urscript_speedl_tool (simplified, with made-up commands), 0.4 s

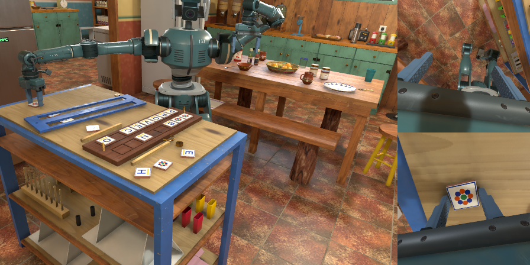R -743 529 1316, -1 100 -1, 93 0 -37, 54. L 244 247 1474, 0 100 0, -98 0 -20, 110. Base. Camera 557, 3 43 90, 100 -7 0

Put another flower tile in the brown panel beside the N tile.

right: speedl(in_tool([0.000, 0.000, -0.006, 0.00, 0.00, 0.00]), a=5)
right: rq_move(162)
left: speedl(in_tool([0.000, 0.000, 0.000, 0.00, 0.00, 0.00]), a=5)
left: rq_move(0)
set_base([0.000, 0.000, 0.000])
